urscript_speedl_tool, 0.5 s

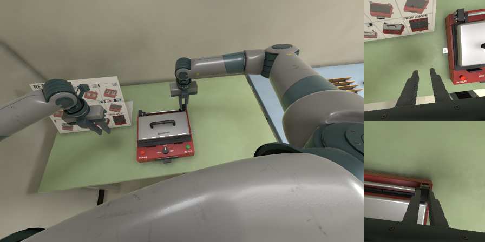R 10 658 464, 1 100 0, 99 -1 13, 19. L -355 583 271, 0 100 0, 99 0 14, 29. Base. Camera 778, 0 87 49, 100 0 0

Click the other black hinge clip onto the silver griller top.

speedl(in_tool([0.000, 0.000, 0.009, 0.00, 0.00, 0.00]), a=5) # right
rq_move(255) # right
speedl(in_tool([-0.001, 0.000, 0.000, 0.00, 0.00, 0.00]), a=5) # left
rq_move(197) # left
set_base([0.000, 0.000, 0.000])
